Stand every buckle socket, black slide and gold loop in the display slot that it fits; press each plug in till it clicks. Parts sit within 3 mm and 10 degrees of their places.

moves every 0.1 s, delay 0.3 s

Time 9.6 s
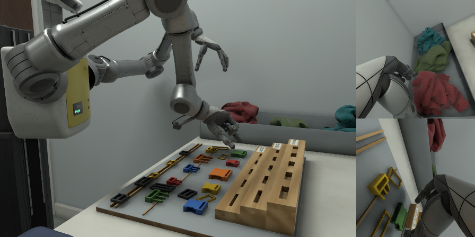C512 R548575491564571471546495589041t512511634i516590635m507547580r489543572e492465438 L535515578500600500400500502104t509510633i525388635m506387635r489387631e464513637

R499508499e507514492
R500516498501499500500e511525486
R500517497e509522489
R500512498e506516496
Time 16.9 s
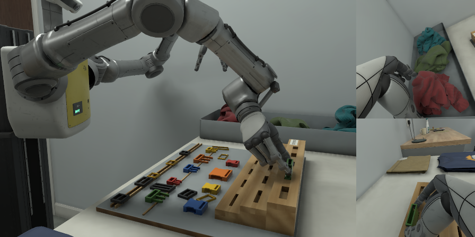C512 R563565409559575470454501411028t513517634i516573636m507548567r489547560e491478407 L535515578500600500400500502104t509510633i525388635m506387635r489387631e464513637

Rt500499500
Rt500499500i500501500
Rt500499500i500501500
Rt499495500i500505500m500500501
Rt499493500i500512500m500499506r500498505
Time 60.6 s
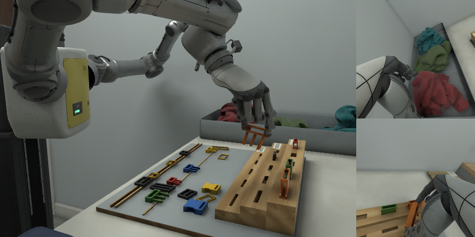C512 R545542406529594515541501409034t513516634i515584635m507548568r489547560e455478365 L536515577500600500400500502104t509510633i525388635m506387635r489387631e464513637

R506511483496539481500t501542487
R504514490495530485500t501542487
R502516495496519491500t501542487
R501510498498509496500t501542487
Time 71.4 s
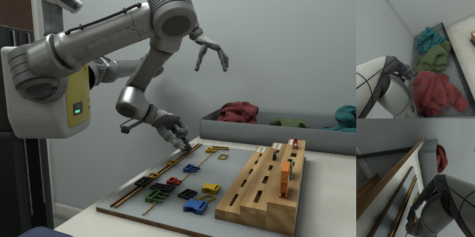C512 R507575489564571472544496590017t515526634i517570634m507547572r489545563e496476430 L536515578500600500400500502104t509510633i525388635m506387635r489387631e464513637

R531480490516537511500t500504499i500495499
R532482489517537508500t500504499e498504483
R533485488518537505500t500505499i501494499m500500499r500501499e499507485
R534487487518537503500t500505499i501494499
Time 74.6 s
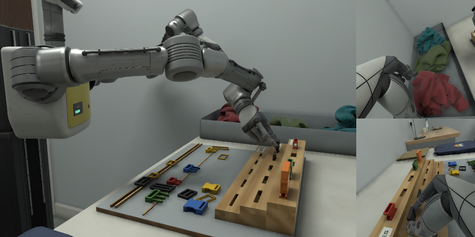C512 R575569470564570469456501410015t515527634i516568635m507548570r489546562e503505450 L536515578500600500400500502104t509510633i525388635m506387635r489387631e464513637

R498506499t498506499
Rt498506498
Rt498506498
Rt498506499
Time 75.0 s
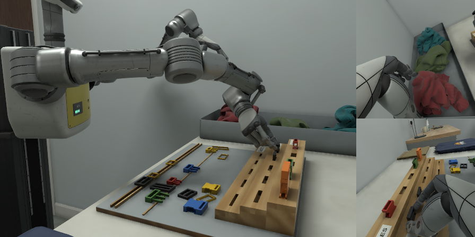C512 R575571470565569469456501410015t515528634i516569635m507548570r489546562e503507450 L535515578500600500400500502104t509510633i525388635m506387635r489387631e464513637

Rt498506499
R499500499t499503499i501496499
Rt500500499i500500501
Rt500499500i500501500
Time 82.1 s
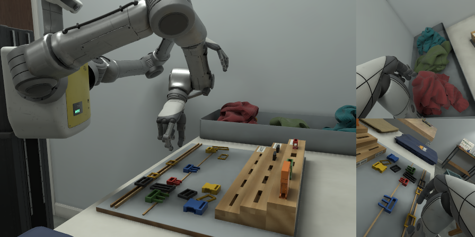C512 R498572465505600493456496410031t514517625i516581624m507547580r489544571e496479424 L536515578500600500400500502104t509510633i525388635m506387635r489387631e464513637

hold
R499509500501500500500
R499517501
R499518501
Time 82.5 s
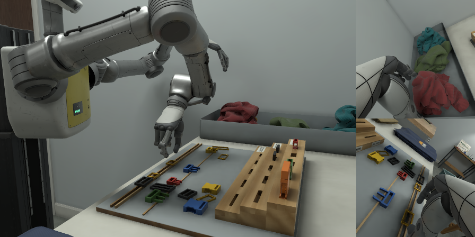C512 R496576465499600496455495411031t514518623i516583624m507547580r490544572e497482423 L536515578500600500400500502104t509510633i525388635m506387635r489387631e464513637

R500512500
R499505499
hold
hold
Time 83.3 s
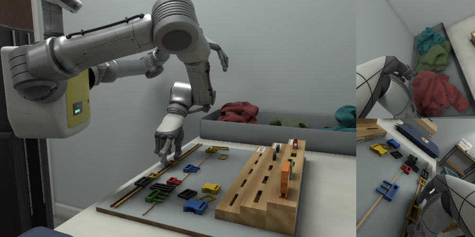C512 R496583466499600497455497411031t514518622i516583624m507547580r490544572e499486424 L536515578500600500400500502104t509510633i525388635m506387635r489387631e464513637

R499501498i501495500
Rt500503500i500496500
Ri500496500
Rt500504500i500496500
Rt501504501i501496501
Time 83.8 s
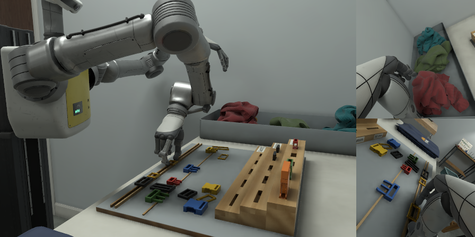C512 R496583466499600497455496411024t515522622i517578623m507547580r490544572e499486424 L536515578500600500400500502104t509510633i525388635m506387635r489387631e464513637

Ri501496501
Rt501504500i501495500
Rt500501500i500499499
Rt500504499i500497498m500500498r500500498
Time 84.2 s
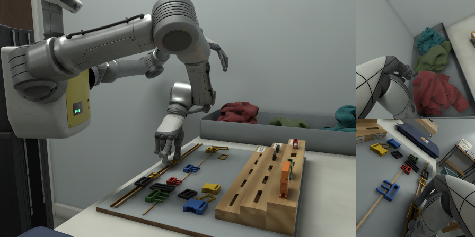C512 R496583466499600497455496411019t516525622i518573623m507547580r490544572e499486424 L536515578500600500400500502104t509510633i525388635m506387635r489387631e464513637

Rt500505499i500496498m500500496r500500497
R499497499t500505499r500500497
R499494499500501500500m500500496r500500497
R499494499500505500500t500504500m500500497r500500497
R499496499500512500500t500504500m500500497r500500497
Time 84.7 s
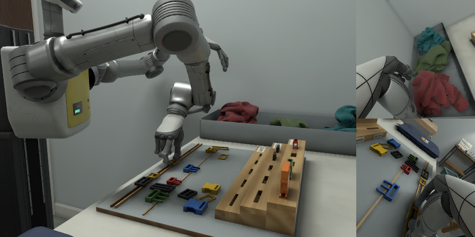C512 R496583466498600497455496411017t516526622i518571623m507547578r490544569e499486424 L536515578500600500400500502104t509510633i525388635m506387635r489387631e464513637

R499496499500525501500m500500497r500500497
R499496499500537501500t500504499i501496499m500500497r500501497
R499497498500544500500t500505499i501495499m500501498e495508474
R499498498500545500500t500505499m500501498
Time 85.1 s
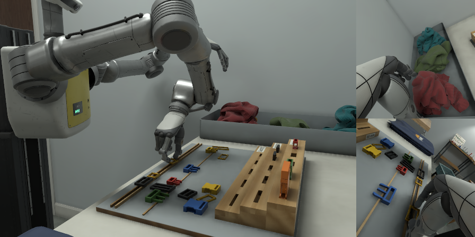C512 R496581466498600497444496417015t516527622i518570623m507547574r490544566e498486423 L535515578500600500400500502104t509510633i525388635m506387635r489387631e464513637

R500500499500545500500t500505499r499501499
R500503499500543500500t500505499
R500506498500530500500
R499506498501516500500
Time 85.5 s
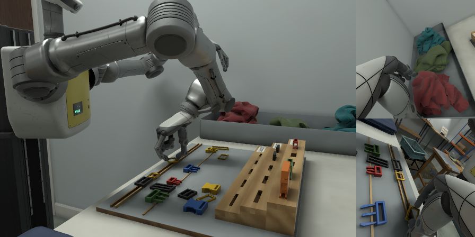C512 R496580466496600498406495466016t516527622i518570624m507548571r490545563e496489413 L536515578500600500400500502104t509510633i525388635m506387635r489387631e464513637

R499504500501507500500
hold
hold
hold
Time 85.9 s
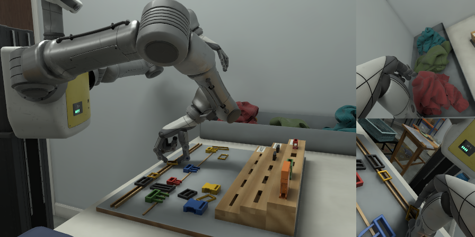C512 R496582466495600499400495501016t516527622i518570624m507548570r489545563e494493403 L536515577500600500400500502104t509510633i525388635m506387635r489387631e464513637

Rt500503499i500497499
Rt500499500i500499500
Ri500501500
hold
Rt500499500i500502500
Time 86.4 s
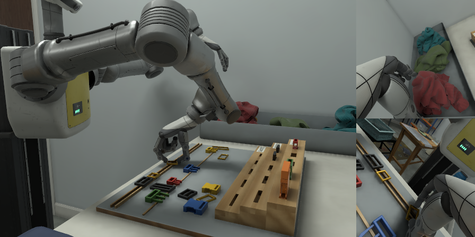C512 R496582466495600500400495504016t516527622i518571624m507548570r489545563e493493402 L536515578500600500400500502104t509510633i525388635m506387635r489387631e464513637

Rt500498500i500502500
Rt499494500i499506500m500500501
Rt499492501i499510500m500499505r500499504
Ri499509500m500500506r500499506
Rt500497500i499505500m500500506r500499506
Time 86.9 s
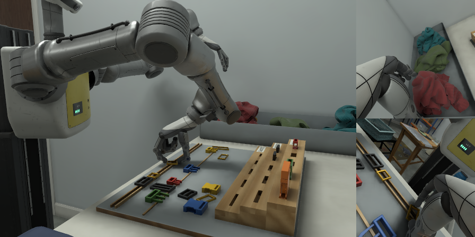C512 R496583466495600500400495504018t516526622i518572624m507548570r489545563e493493402 L536515578500600500400500502104t509510633i525388635m506387635r489387631e464513637

R499499499m500500505r501499505
hold
Rm500500502
R499498499m500500501
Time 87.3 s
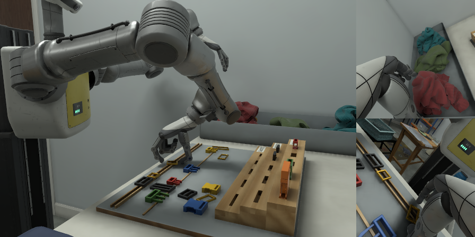C512 R496583466495600500400495504030t514518623i517582624m507547576r489544568e493493402 L536515578500600500400500502104t509510633i525388635m506387635r489387631e464513637

R501490500
R506476503
R520468509500504500500e500484509
R537469517500511500500
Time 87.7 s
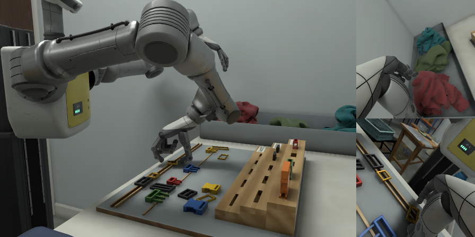C512 R496582466495600500400495504030t514519622i516582624m507547580r490543571e493493402 L536515578500600500400500502104t509510633i525388635m506387635r489387631e464513637

R550478522500515500500
R557489524500515499500
R559502525500515499500
R558512525500516499500
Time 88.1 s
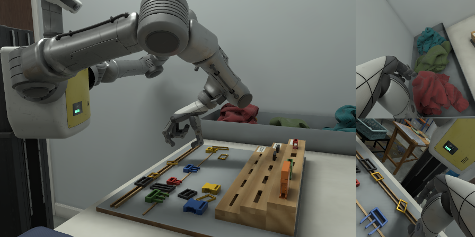C512 R507570471495600500401495513030t514519622i516582624m507547580r490543571e493488405 L535515578500600500400500502104t509510633i525388635m506387635r489387631e464513637

R547519521500515499500
R530523514500513499500
R515520506500509498500
hold
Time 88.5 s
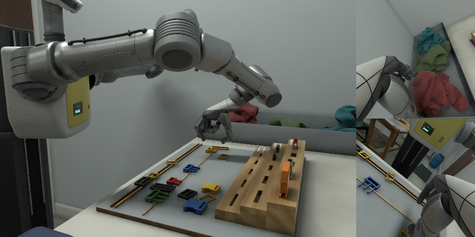C512 R532572482494600501407494535030t514519622i516582624m507547580r490543571e500496420 L536515578500600500400500502104t509510633i525388635m506387635r489387631e464513637

hold
hold
hold
R499500499
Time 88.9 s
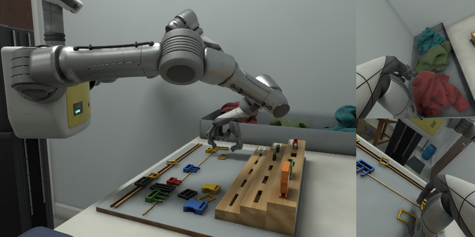C512 R538578485495600502411495545030t514519622i516582624m507547580r490543571e502504426 L536515577500600500400500502104t509510633i525388635m506387635r489387631e464513637

R499500499
hold
R498500500
hold
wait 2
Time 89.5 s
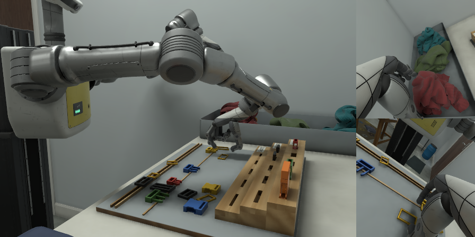C512 R538578485496600502411495545030t514519622i516582624m507547580r490543571e502504425 L536515578500600500400500502104t509510633i525388635m506387635r489387631e464513637

R500508499t500503500i500497500
R501515499501500500500t500503500i500497499
R500516499t500501500i500499500
R500511499i500499500
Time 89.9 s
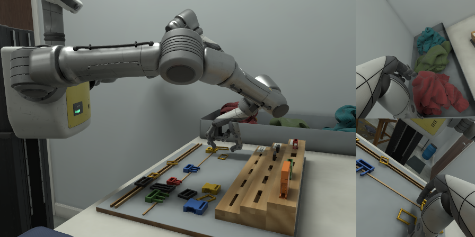C512 R538579485496600502411495545030t514519622i516582624m507547580r490543571e502504425 L536515578500600500400500502104t509510633i525388635m506387635r489387631e464513637

R499505499500500500500t500502500i501496500m500500499r500500499
Rt500499500i500499500m500500501r500500501
R498501499t500500501
Rt500502500m500500501r500500501
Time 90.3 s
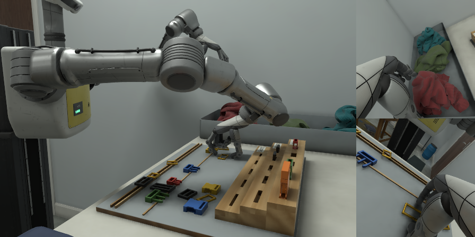C512 R539584485495600502411495545027t515521622i517580624m507547580r490543571e503509426 L536515578500600500400500502104t509510633i525388635m506387635r489387631e464513637

Ri500498500
Rt501505500i501495500
Rt501505501
Ri501495500
Rt500504500i500495500
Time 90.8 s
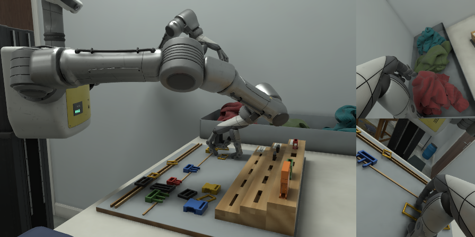C512 R539585485495600502411495545025t515521621i517578623m507547581r490543572e503509427 L536515578500600500400500502104t509510633i525388635m506387635r489387631e464513637

Rt501505500i500495500
Rt501505500i500495500
Ri501495500
Rt501505500i501495500
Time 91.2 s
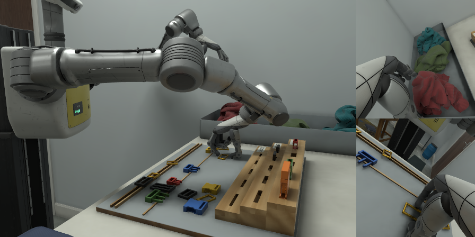C512 R539585485496600502411495544020t515524622i518571624m507547581r490543572e503509427 L536515578500600500400500502104t509510633i525388635m506387635r489387631e464513637

Ri500498500
Rt501505500i500501500
hold
Rt500501501
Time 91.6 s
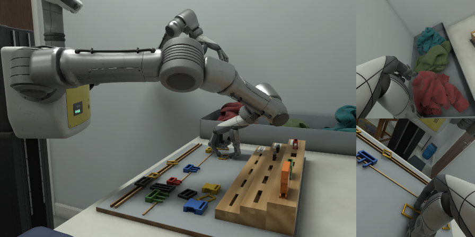C512 R539585485495600502411495544013t516528622i519566624m507547580r490543572e503509427 L536515578500600500400500502104t509510633i525388635m506387635r489387631e464513637

Rt500501500i500496499m500500499r500500499
Rt500503499i501494498m500500496r500500497
R498497499t500504499
R498494499m500500496r500500497
R495490496m500500497r500500497
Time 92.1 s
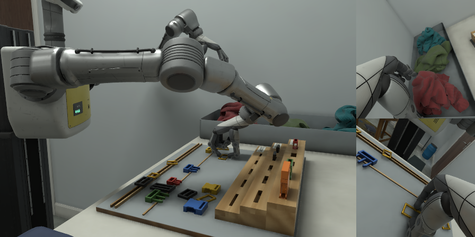C512 R539585485495600502411495544011t516530622i519567624m507547580r490543572e503509427 L536515578500600500400500502104t509510633i525388635m506387635r489387631e464513637

R489487493500498500500t500505499m500500497r500500497e497487492
R477483486500487500500i500496498m500500497r500500497e496480490
R466481479500475500500e495475490
R459484474500470500500m500500497r500501497
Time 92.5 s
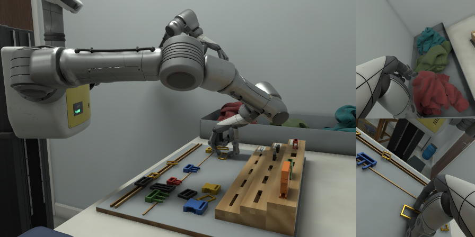C512 R538583485495600502411495544010t516530622i519565623m507547575r490543568e502507425 L536515578500600500400500502104t509510633i525388635m506387635r489387631e464513637

R456489471500469501500
R454493470500470501500
R453496471499470501500m500501498r499501499
R453500471499470501500
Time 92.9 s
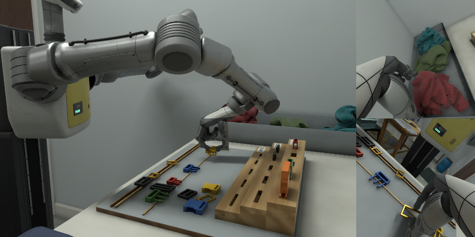C512 R526576477496600501402496517011t516530622i519565623m507547572r490544564e500496419 L535515578500600500400500502104t509510633i525388635m506387635r489387631e464513637

R454503471499469501500
R456509472499469501500
R461514475499472501500e497496496
R473516483499483501500
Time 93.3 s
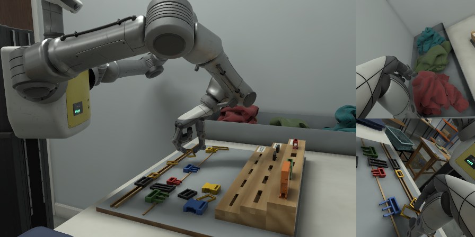C512 R507575465496600499404496474011t516530622i518565623m507548569r489545562e495488410 L536515578500600500400500502104t509510633i525388635m506387635r489387631e464513637

R486515491
R494510496500499501500
hold
hold
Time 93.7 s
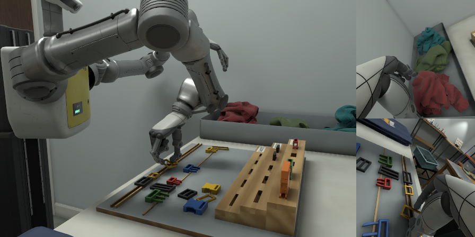C512 R492580455497600497420496441011t516530622i518565623m507548569r489545562e493486407 L535515578500600500400500502104t509510633i525388635m506387635r489387631e464513637

hold
Rt500502499i500498499
Rt500500499i500499500
Rt500499500i500501500
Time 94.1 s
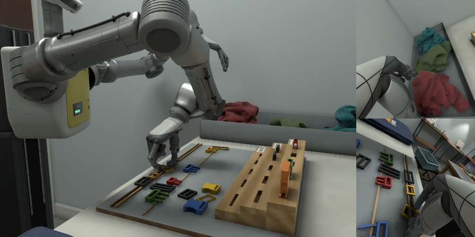C512 R490583454496600497420495440011t516530622i518566623m507548569r489545562e494487407 L536515578500600500400500502104t509510633i525388635m506387635r489387631e464513637

R499499500
Rt500498501i500502500
Rt499496500i499506500m500499504r500499503
Rt499493500i499510500m500500506r500499506
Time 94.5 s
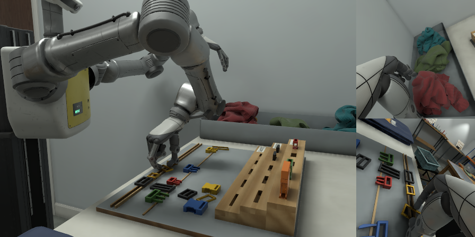C512 R490583454496600497420495440011t516529621i518566623m507548569r489545562e494488407 L536515578500600500400500502104t509510633i525388635m506387635r489387631e464513637

Rt498490501i498512500m500499508
Rt498489504i499512501m500500506r501499505
Rt499493503i499509502m500500505r501499503
Rt499494503r500499503
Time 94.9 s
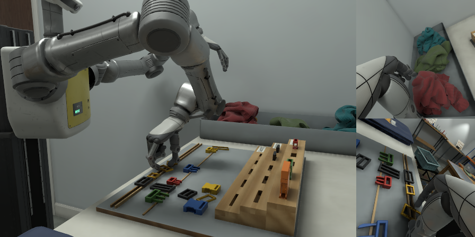C512 R490583454496600497420495440020t515524622i518574623m507547574r489544566e494487407 L536515578500600500400500502104t509510633i525388635m506387635r489387631e464513637

Rt499494502
Rt499494502r500500501
R500500499t499493502
R501493497t499492502
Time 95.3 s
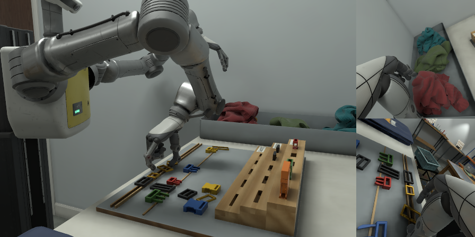C512 R490582454496600497420495440031t514519625i516585625m507547580r489543571e494487407 L535515578500600500400500502104t509510633i525388635m506387635r489387631e464513637

R502480493t499493501
R506471480500497500500t500499499
R512470463500494500500t501504498
R518478451500492500500t501505498e478484471
R521490445500492500500e479491472
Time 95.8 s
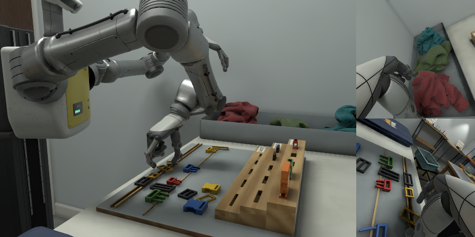C512 R491578453496600497420495440038t513512627i516585625m507547580r489543571e492485405 L536515578500600500400500502104t509510633i525388635m506387635r489387631e464513637

R522501443499492500500e482499474
R521511443499492500500e485506475
R517517453499492499500e491509482
R511522468499493499500e498510491
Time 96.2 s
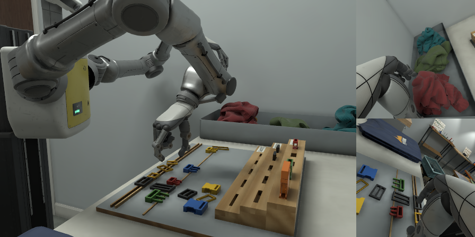C512 R499569435497600498427496432034t514516624i516585625m507547580r489543571e483478393 L535515578500600500400500502104t509510633i525388635m506387635r489387631e464513637

R505518484499495499500
R502509494499497499500
hold
hold
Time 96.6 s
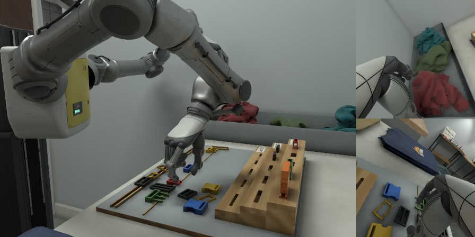C512 R506576416497600498434496425034t514517624i516585625m507547580r489543571e479481384 L535515577500600500400500502104t509510633i525388635m506387635r489387631e464513637

hold
hold
hold
hold
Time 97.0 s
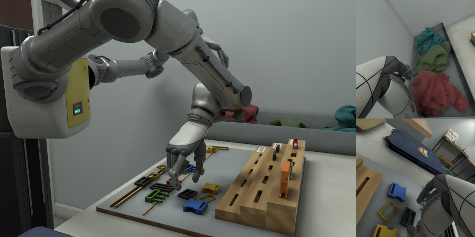C512 R507578414498600497436496423033t514517624i516585625m507547580r489543571e479482384 L535515578500600500400500502104t509510633i525388635m506387635r489387631e464513637

hold
R499508501501501500500
R499516501
R499517500
R499511500
R499505500
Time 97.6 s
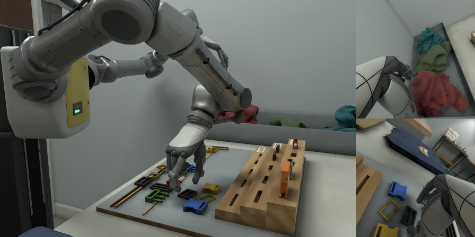C512 R507581414498600497436496423034t514517624i516585625m507547580r489543571e479483384 L535515578500600500400500502104t509510633i525388635m506387635r489387631e464513637

hold
R498503499
hold
Ri500498498
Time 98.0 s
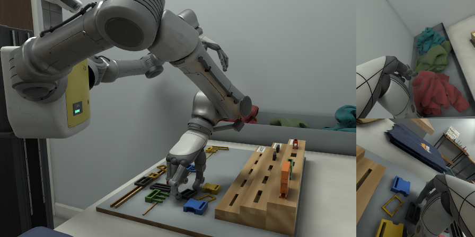C512 R507584415498600498436497424033t514517623i516585625m507547580r489543571e481486385 L535515578500600500400500502104t509510633i525388635m506387635r489387631e464513637

Rt501503499i501495498
hold
Rt501504500i501496500
Rt501505500i500495500
Rt501506500i500495500
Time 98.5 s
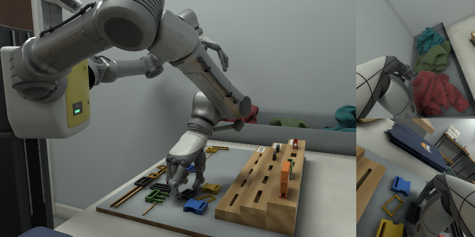C512 R507584415498600498436497424032t514517623i517582624m507547580r489543571e481486385 L535515578500600500400500502104t509510633i525388635m506387635r489387631e464513637

Ri500495500
Ri501495500
Rt500499501i500499500
Rt500503500i500498499m500500499r500500499
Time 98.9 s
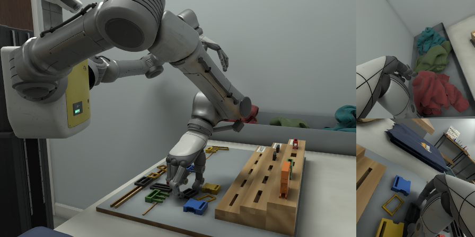C512 R507585415498600498436497423026t515520622i517576624m507547580r489543571e481486385 L535515578500600500400500502104t509510633i525388635m506387635r489387631e464513637

R499500499t500505500i500496498m500500496r500500497
R499497499t500505500
R499494500t501506500m500500497r500500497
R499490506i500496499m500500497r500500497
R499487515500502500500t500505499m500500497r500500497
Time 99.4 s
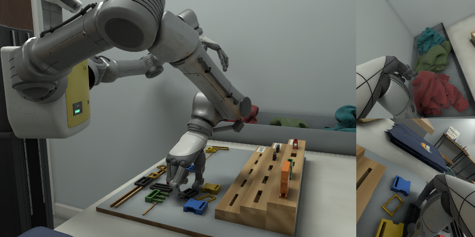C512 R507585415498600498436497423024t515520622i518573623m507547577r489543569e481486385 L536515578500600500400500502104t509510633i525388635m506387635r489387631e464513637

R499484534500509500500t500505499m500500497r500500497
R499482552500516500500i501495499m500500497r500501497e520498530
R500485562500519500500
R500489565500519500500t500505499m500501497r500501498
